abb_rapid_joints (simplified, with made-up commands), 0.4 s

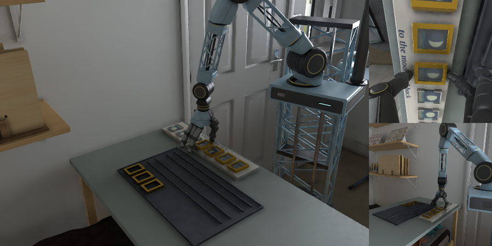R joints 30 42 -13 129 36 12 -61, 422 -328 43, -1 -2 -100, 97 -26 0, 83, tips 0 -55 176, 30 105 171, 0 51 178, -30 106 171. Torso joints 577. Base. Camera 1634 594 882, -68 -59 -43, -64 77 -3
MoveAbsJ [30.2,41.8,-12.7,128.6,36.4,12.2,-60.5], v10, fine, tool0;
g_MoveTo 83.3;
Set_thumb [0.0,-55.1,176.1];
Set_index [30.3,105.2,170.7];
Set_middle [0.0,51.5,178.1];
Set_ring [-30.3,105.5,171.3];
Set_torso [576.8];
Set_base [0.0,0.0,0.0];

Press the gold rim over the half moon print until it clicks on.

MoveAbsJ [29.9,41.4,-13.0,128.7,36.3,12.5,-60.4], v10, fine, tool0;
g_MoveTo 85.8;
Set_thumb [0.0,-56.6,176.0];
Set_index [30.3,121.5,159.1];
Set_middle [0.0,52.6,178.1];
Set_ring [-30.3,121.1,159.6];
Set_base [-0.1,0.0,0.0];
